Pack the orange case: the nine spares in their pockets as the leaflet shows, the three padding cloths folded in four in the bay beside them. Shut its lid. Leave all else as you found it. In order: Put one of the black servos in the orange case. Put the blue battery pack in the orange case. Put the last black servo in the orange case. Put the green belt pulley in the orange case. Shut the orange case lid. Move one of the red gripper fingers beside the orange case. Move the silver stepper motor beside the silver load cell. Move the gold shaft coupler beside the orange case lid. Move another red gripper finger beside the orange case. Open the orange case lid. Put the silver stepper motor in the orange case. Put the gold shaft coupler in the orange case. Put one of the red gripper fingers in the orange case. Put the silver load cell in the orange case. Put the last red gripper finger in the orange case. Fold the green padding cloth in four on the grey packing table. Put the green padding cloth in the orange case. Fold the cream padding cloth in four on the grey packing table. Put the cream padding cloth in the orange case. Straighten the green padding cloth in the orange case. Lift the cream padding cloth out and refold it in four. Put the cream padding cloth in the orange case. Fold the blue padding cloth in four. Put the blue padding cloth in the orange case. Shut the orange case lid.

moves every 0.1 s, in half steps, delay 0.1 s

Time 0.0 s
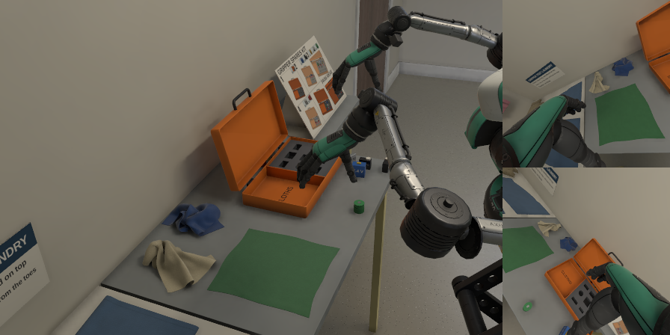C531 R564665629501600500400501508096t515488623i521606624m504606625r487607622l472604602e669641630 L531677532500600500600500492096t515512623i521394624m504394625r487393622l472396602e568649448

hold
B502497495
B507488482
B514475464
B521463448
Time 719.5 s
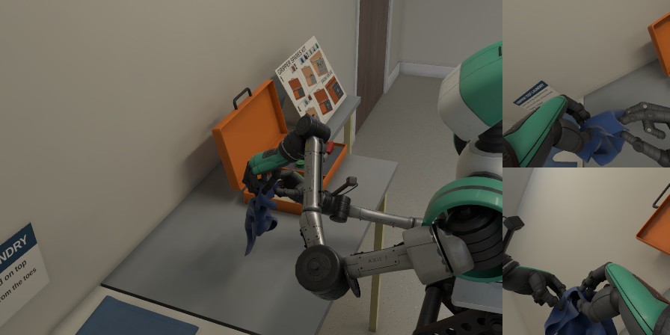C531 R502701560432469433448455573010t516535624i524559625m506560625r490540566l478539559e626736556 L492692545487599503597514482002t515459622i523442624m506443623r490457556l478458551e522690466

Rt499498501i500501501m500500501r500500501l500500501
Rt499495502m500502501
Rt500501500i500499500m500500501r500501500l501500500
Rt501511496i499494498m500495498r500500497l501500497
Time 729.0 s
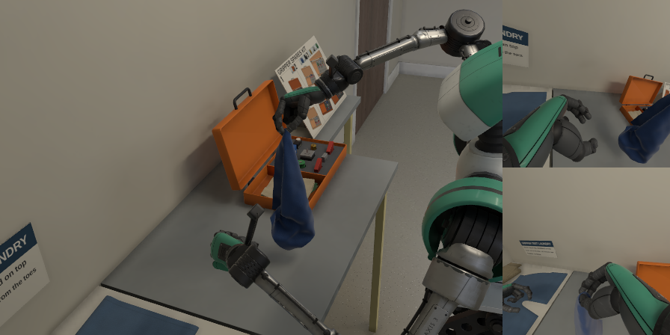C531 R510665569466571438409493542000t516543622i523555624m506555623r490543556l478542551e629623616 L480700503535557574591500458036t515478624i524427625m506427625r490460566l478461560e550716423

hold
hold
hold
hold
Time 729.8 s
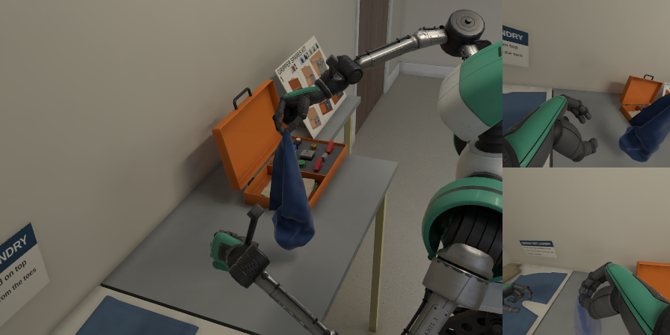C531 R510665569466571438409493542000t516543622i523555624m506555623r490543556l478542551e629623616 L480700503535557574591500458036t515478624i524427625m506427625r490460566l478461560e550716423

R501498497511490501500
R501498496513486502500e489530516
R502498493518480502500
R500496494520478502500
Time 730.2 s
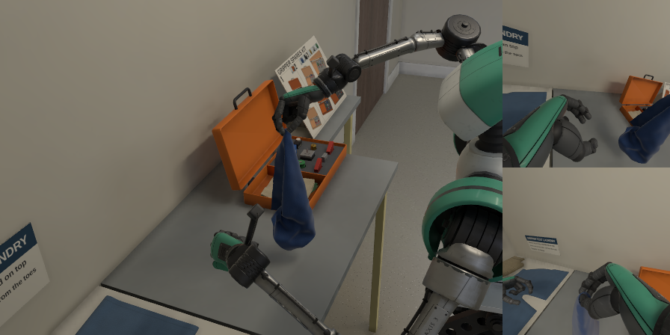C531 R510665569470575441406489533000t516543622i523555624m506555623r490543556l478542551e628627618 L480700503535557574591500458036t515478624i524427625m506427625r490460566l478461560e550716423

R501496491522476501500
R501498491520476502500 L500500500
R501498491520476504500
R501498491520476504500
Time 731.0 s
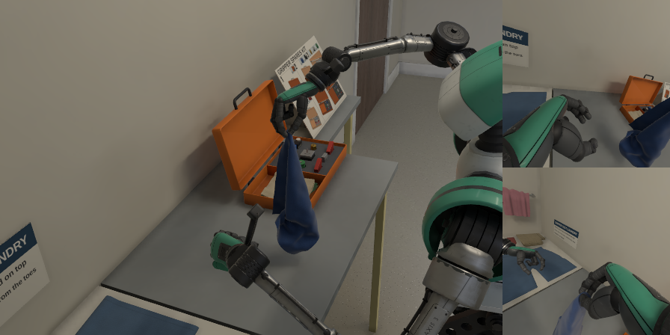C531 R511664566486590459402482496000t516543622i523555624m506554623r490543556l478542551e621631619 L480700503535557574591500458036t515478624i524427625m506427625r490460566l478461560e550716423

R501498491520476504500
R501496491520476504500
R503500491520476504500
R503498491519476506500
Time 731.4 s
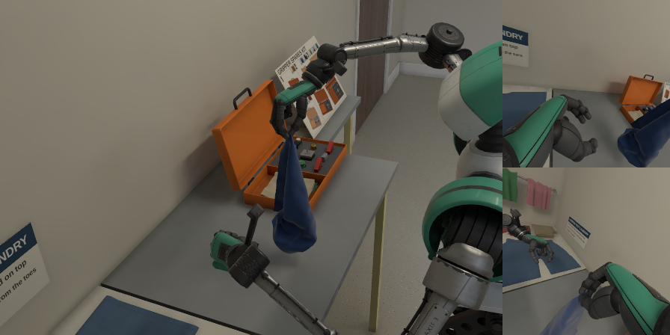C531 R511664565490595470404482477000t516544622i523555624m506554623r490543556l478542551e617632618 L480700503535557574591500458036t515478624i524427625m506427625r490460566l478461560e550716423

R503498491518476511500
R504500492517478513500
R506500492515478514500
R506498492513476515500
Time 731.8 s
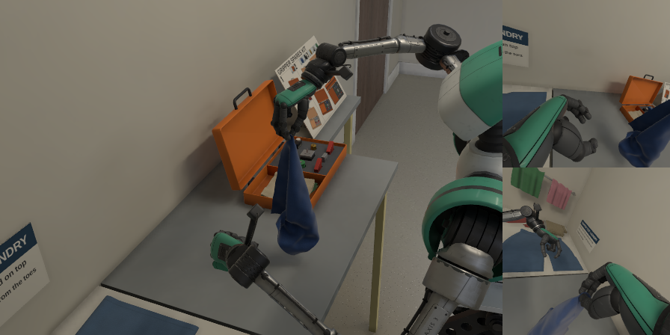C531 R511664563487597481411480459000t516544622i523555624m506554623r490543556l478542551e615632618 L480700503535557574591500458036t515478624i524427625m506427625r490460566l478461560e550716423

R506500492514476516500e503506503
R506500492514476516500
R506500492514476516500
R506498492514476516500
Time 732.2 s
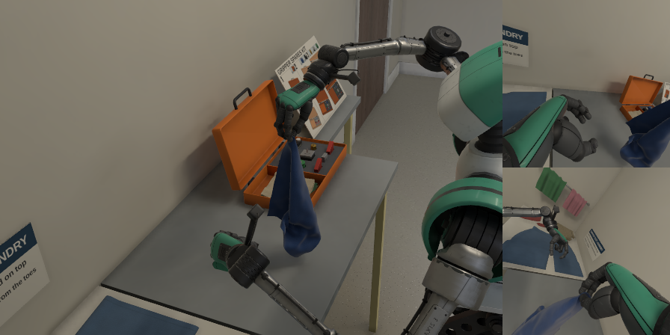C531 R512664562479597487422476443000t516544622i523555624m506554623r490543556l478542551e616634619 L480700503535557574591500458036t515478624i524427625m506427625r490460566l478461560e550716423

R504500494514476516500
R504500494514476516500
R506500492512476517500
R506500492512476517500
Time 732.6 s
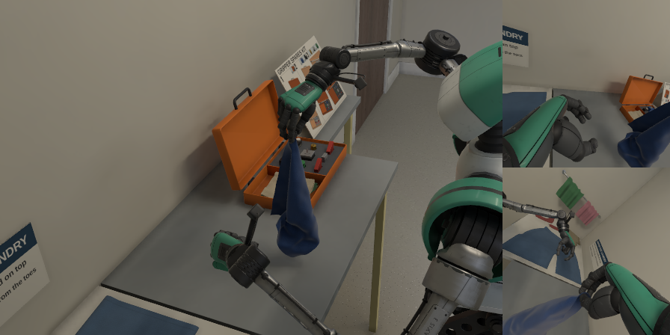C531 R513664561469595493436474428000t516544622i523555624m506554623r490543556l478542551e616637620 L480700503535557574591500458036t515478624i524427625m506427625r490460566l478461560e550716423

R504500492513480515500
R504500494510482511500
R503498495507486508500
R502500499504492505500
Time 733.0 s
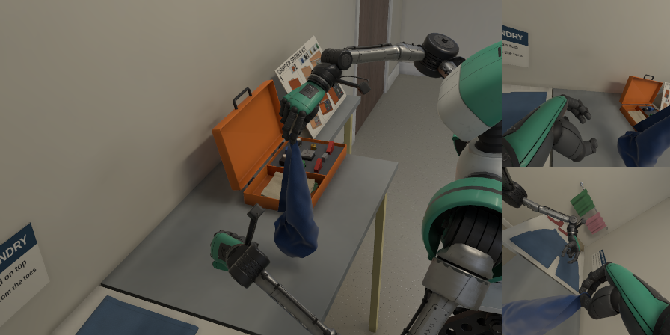C531 R513664559461592495449474418000t516544622i523555624m506554623r490543556l478542551e615639621 L480700503535557574591500458036t515478624i524427625m506427625r490460566l478461560e550716423

R502500499503496503500e502496499
Re504492499
hold
hold
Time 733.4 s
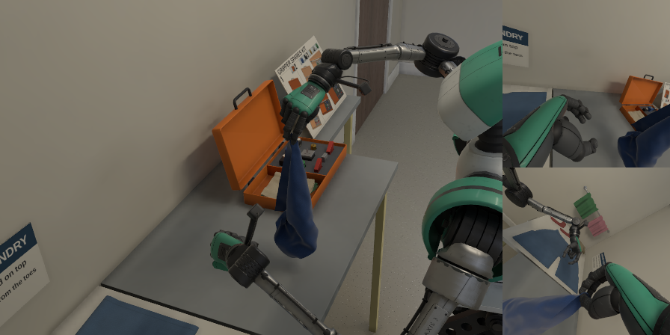C531 R513664559459591496452475416000t516544622i523555624m506554623r490543556l478542551e616639621 L480700503535557574591500458036t515478624i524427625m506427625r490460566l478461560e550716423

hold
hold
hold
hold
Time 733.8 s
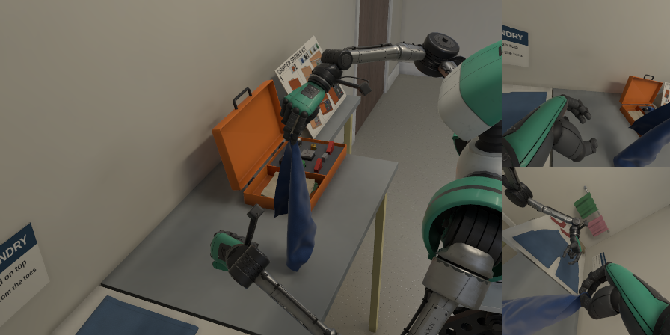C531 R513665559460591496452475416000t516543622i523555624m506554623r490543556l478542551e616639621 L480700503535557574591500458036t515478624i524427625m506427625r490460566l478461560e550716423

hold
hold
hold
hold
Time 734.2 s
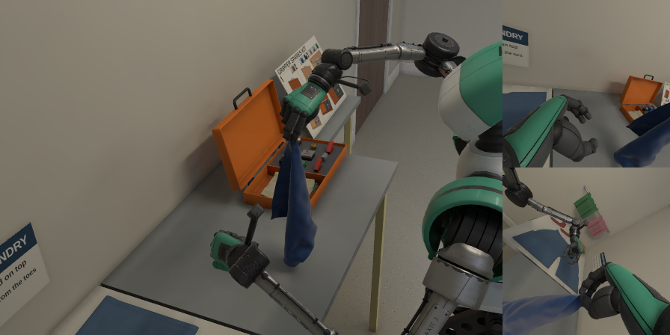C531 R513664559460591496452475416000t516543622i523555624m506554623r490543556l478542551e616639621 L480700503535557574591500458036t515478624i524427625m506427625r490460566l478461560e550716423

hold
hold
hold
hold
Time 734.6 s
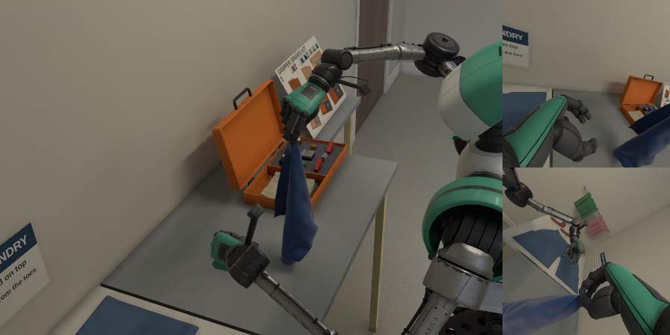C531 R513664559460591496452475416000t516543622i523555624m506554623r490543556l478542551e616639621 L480700503535557574591500458036t515478624i524427625m506427625r490460566l478461560e550716423

hold
hold
hold
hold
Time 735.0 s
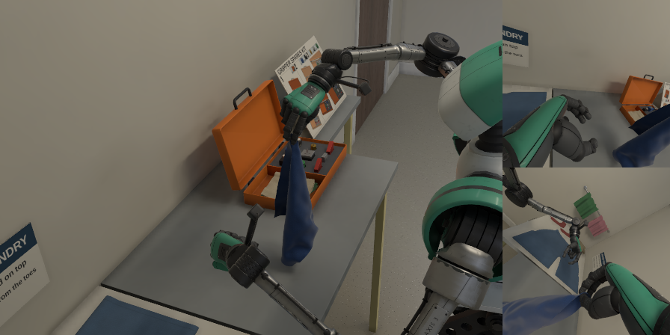C531 R513664559460591496452475416000t516543622i523555624m506554623r490543556l478542551e616639621 L480700503535557574591500458036t515478624i524427625m506427625r490460566l478461560e550716423

hold
hold
hold
hold
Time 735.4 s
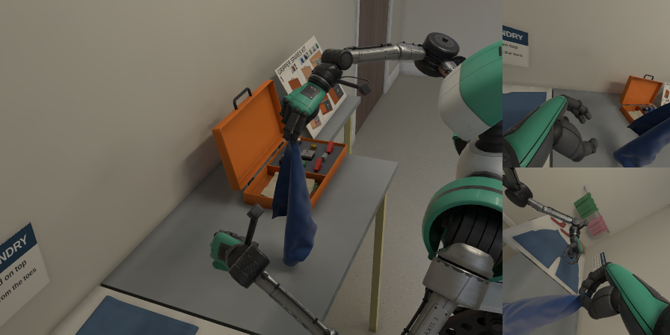C531 R513664559460591496452475416000t516543622i523555624m506554623r490543556l478542551e616639621 L480700503535557574591500458036t515478624i524427625m506427625r490460566l478461560e550716423

hold
hold
hold
hold
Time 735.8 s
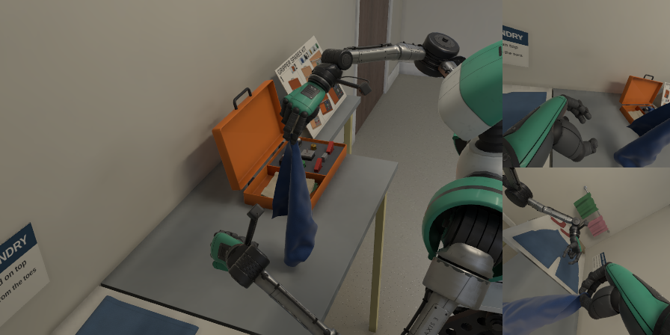C531 R513664559460591496452475416000t516543622i523555624m506554623r490543556l478542551e616639621 L480700503535557574591500458036t515478624i524427625m506427625r490460566l478461560e550716423

hold
hold
hold
hold
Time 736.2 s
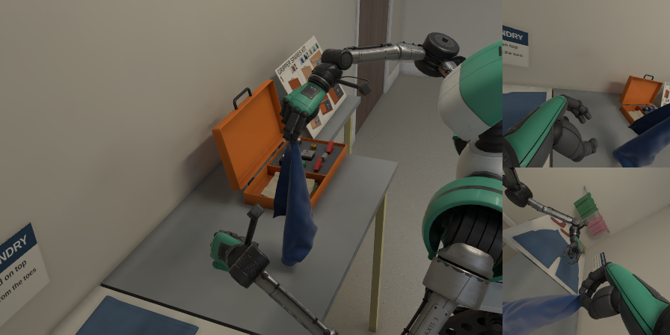C531 R513664559460591496452475416000t516543622i523555624m506554623r490543556l478542551e616639621 L480700503535557574591500458036t515478624i524427625m506427625r490460566l478461560e550716423

hold
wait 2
R502500499500498500500 L501502502502502499500
R502498499500494500500 L501504504504504499500t500495500i500502500m500503500r500500499l501500499
R504498499500490500500 L503508508505506496500t500499500m500502500
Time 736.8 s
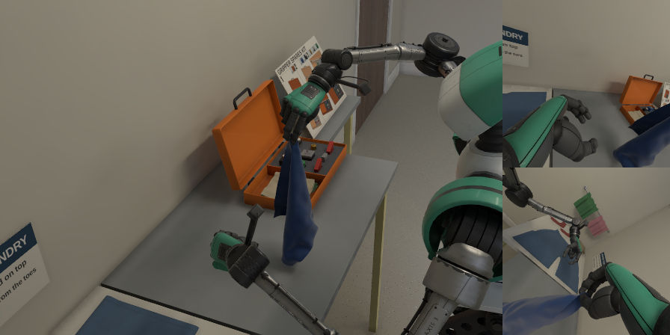C531 R513664559460591496452475416000t516543622i523555624m506554623r490543556l478542551e616639621 L480700504535557574590500457036t515478624i524427625m506427625r490460566l478461560e550716423

R507498496500484500500 L503510509506506494500t500497500
R509498495500480500500 L502516512508508493500t500492499i499505500m500504499r500500498l500500498
R511498494500478500500 L504518513510510492500t500499500i500501500m500501500r500500501l500500501
R509498495500476500500 L505518515512510492500t500502500r500500501l500500501
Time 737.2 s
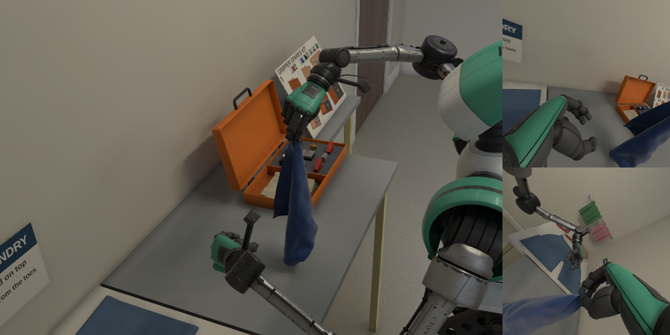C531 R515664558460591492461475411000t516543622i523555624m506554623r490543556l478542551e614641621 L481702505541552575588498453030t515474624i524430625m506430625r490460565l479461559e550717425

R511498494499476498500 L505518515512510492500
R511498494499476498500 L503518516512510492500
R511498494500476500500 L503520514511510490500
R509498495500476500500 L503520514509512490500
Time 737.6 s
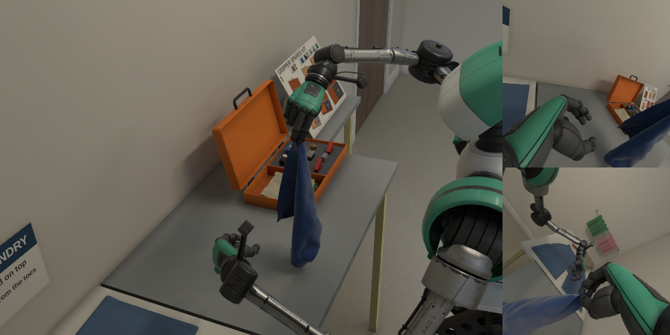C531 R517664557462591485476475406000t516543622i523555624m506554623r490543556l478542551e612644621 L482706509549543576585497447031t515476624i524430625m506431625r490460566l479461560e550719429

R509496495500476500500 L505520515509512490500
R509498495499476498500e483502493 L503518516510510492500
R511498494499476498500 L505518515512510492500
R511498494500476500500 L504520513512510492500
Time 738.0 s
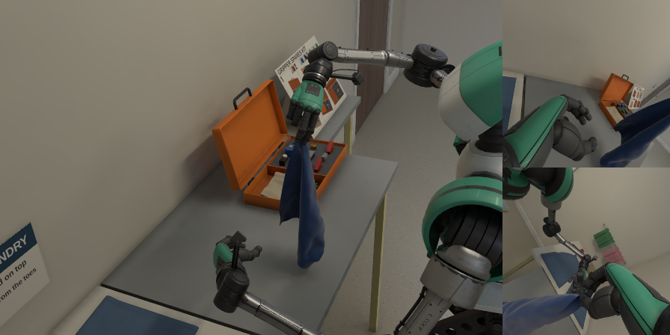C531 R519663556465591479492475404000t516543622i523555624m506554623r490543556l478542551e608646620 L483710512557534574580496440031t515476624i524430625m506431625r490460566l479461560e549721433

R511498494500476500500 L505520515511510490500
R508498493500476500500 L503520516509510490500
R509498495500476500500 L503520516510510492500
R509498495500476500500e475516489 L503520516512510492500
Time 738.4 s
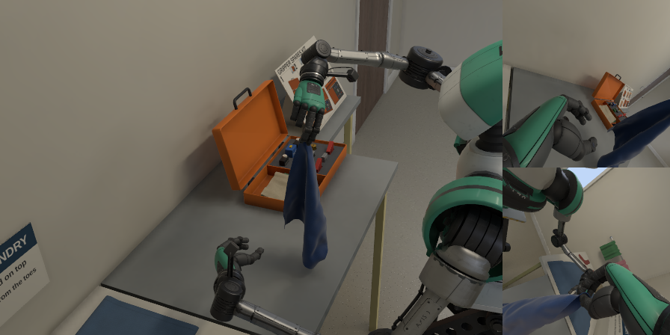C531 R521663554469591473508474404000t516543622i523555624m506554623r490543556l478542551e605647619 L484713515565524572575496434031t515476624i524430625m506431625r490460566l479461560e549722438

R509498495499476498500e473516488 L505518515512510492500
R508498493499476498500e475514487 L505518515511510490500
R508496493500476500500e477510487 L503518516510510492500
R510498492500476500500e470518485 L505522515510512492500
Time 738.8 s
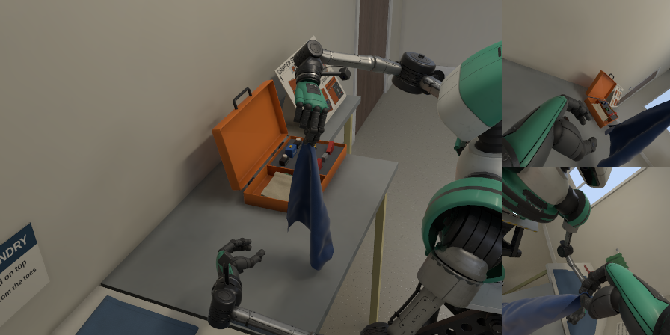C531 R523663553474591468524474407000t516543622i523555624m506554623r490543556l478542551e599650617 L485717518571514569570497429031t515476624i524430625m506431625r490460566l479461560e548722443

R511498494500476500500 L505518515510512492500
R509498495499476498500 L506520517511510490500
R509496495500476500500 L503516516512510492500
R509498495500478500500 L504518513510508492500
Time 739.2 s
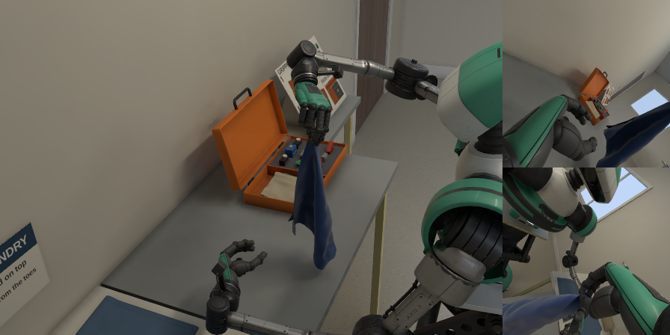C531 R525662551480591463540473412000t516543622i523555624m506554623r490543556l478542551e594652614 L487721521577505564564498423031t515476624i524430625m506431625r490460566l479461560e545722448

R509498495500482500500 L504514511506508494500
R505498496502488499500 L503512509504506494500
R503500497502492499500 L503506508503504497500
L501502504502502499500
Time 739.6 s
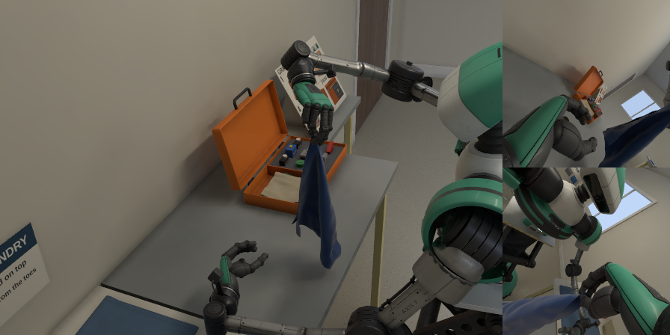C531 R526662550485591461551473418000t516543622i523555624m506554623r490543556l478542551e591652611 L488724523580497560560500420031t515476624i524430625m506431625r490460566l479461560e543721452

hold
hold
hold
hold
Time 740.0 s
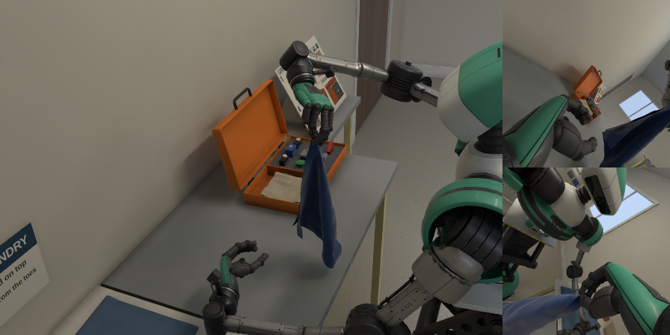C531 R527662550486591461552474419000t516543622i523555624m506554623r490543556l478542551e590652611 L488724524581496559559500419031t515476624i524430625m506431625r490460566l479461560e543721453

hold
hold
hold
hold
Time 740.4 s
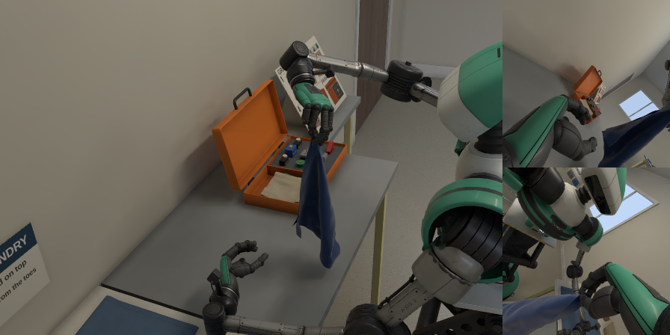C531 R526662550486591461552474419000t516543622i523555624m506554623r490543556l478542551e590652611 L488724524581496559559500419031t515476624i524430625m506431625r490460566l479461560e543721453

hold
hold
hold
hold
L504500499502496499500t500499500i500501500m500501500
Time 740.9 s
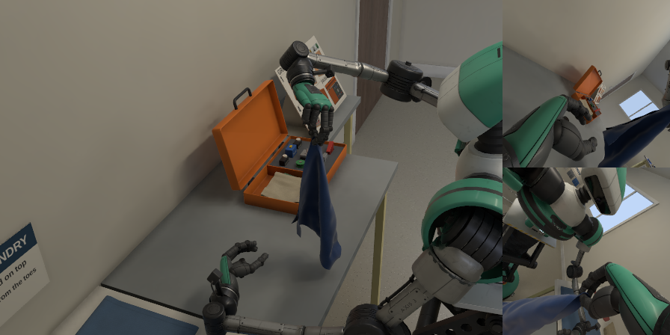C531 R526662550486591461552474419000t516543622i523555624m506554623r490543556l478542551e590652611 L488724524581496559559500419031t515476624i524430625m506431625r490460566l479461560e543721453

L508500499502492499500t500497500i500502500m500502500r500500499l500500499
L515502499501484497500t500499500i500501500m500501500r499500500l500501500
L519500500503478497500t500496500i500502500m500502500r500500499l500500499
L527502497505474496500t500501500i500499500m500499500r500500501l500500501
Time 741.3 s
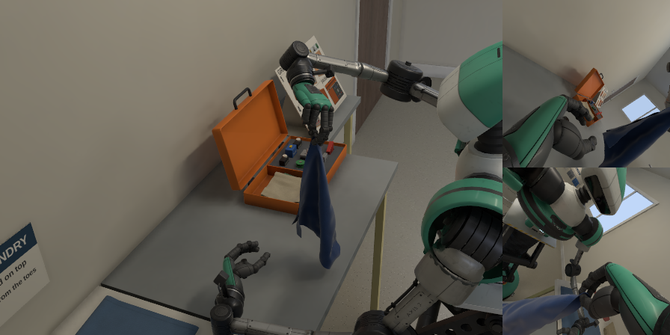C531 R526662550486591461552474419000t516543622i523555624m506554623r490543556l478542551e590652611 L489724524576495565565500424028t515474624i524432625m506432625r490460566l479461559e547724451

L529502499505470496500
L532502500505468496500i500499500
L532502500505466496500
L532502500505466496500e586520479
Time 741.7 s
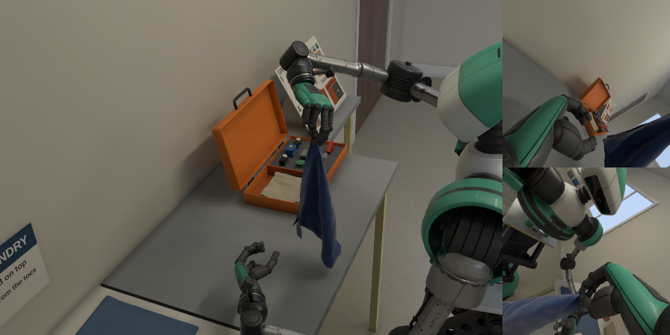C531 R526662550486591461552474419000t516543622i523555624m506554623r490543556l478542551e590652611 L494725524560492579580501439029t515475624i524431625m506431625r490460567l479461560e563732447

L532502500507466496500e581512471
L532502502507468496500e578506469
L532504502507468496500t500499500i500501500m500501500e578506474
L534502506508468497500t500497500i500502500m500502500r500500499l500500499e576502481
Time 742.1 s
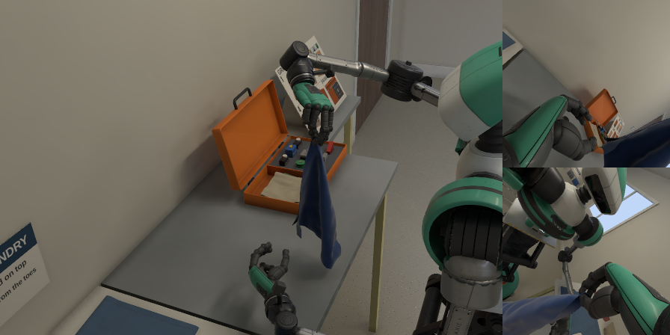C531 R527662550486591461552474419000t516543622i523555624m506554623r490543556l478542551e590652611 L500725524540488591592500460029t515475624i524431625m506431625r490460567l479461560e579735442

L534502507508468497500t500499500i500501500m500501500e576500487
L537502511509468497500t500496500i500502500m500502500e577496497
L539502514509468497500t500501500i500499500m500499500e579496509
L539502516510468499500i500499500e580494524
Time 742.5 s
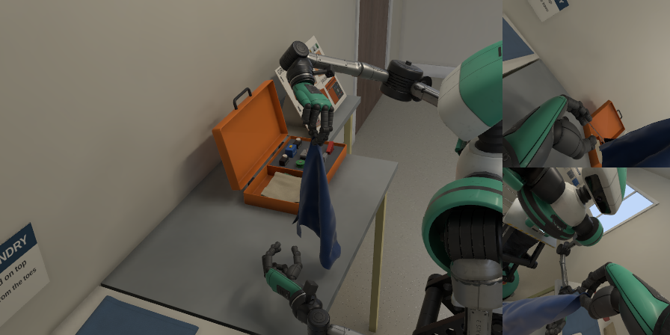C531 R526662550486591461552474419000t516543622i523555624m506554623r490543556l478542551e590652611 L506725526518482597598500481025t515472624i524433625m506433625r490460566l478461559e595735439

L537502517510468499500i500499500m500499500e580492536
L532502514510472499500e573488543
L528502514508476499500e563486544
L520502508506482500500e546488535
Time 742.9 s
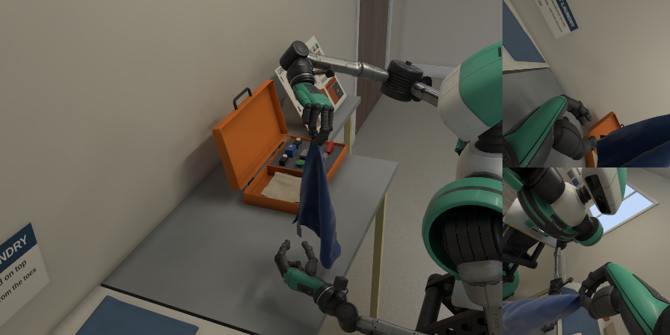C531 R527662550486591461552474419000t516543622i523555624m506554623r490543556l478542551e590652611 L513726529498476597600500502028t515474624i524432625m506432625r490460566l478461559e611733444

L515500506504488501500e531490523
L507500502502494499500
hold
hold
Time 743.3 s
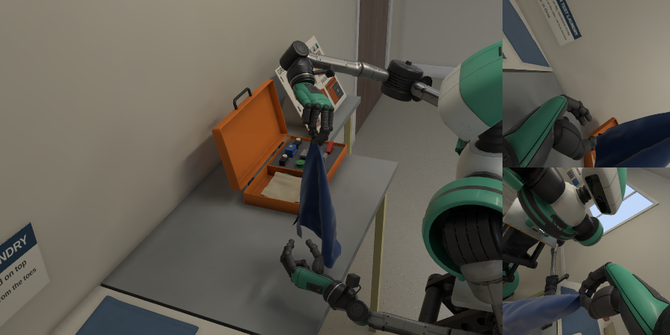C531 R527662550486591461552474419000t516543622i523555624m506554623r490543556l478542551e590652611 L515726530490474596600500510028t515474624i524432625m506432625r490460566l478461559e618731449

hold
L501496510
L505494521e497502503
L507494527e495504504
L506496530e492504503
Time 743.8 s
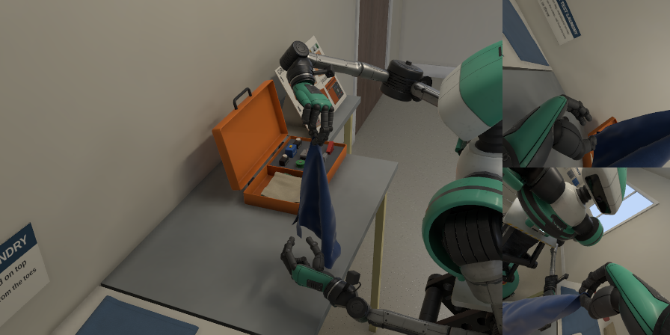C531 R527662550486591461552474419000t516543622i523555624m506554623r490543556l478542551e591652611 L515725533491474596600500510028t515474624i524432625m506432625r490460566l478461559e617731450

L501494529e489504504
L499492528t500499500i500501500m500501500e484504503
L498494524t500497500e484506503
L496494520t500499500i500502500m500502500e485506501
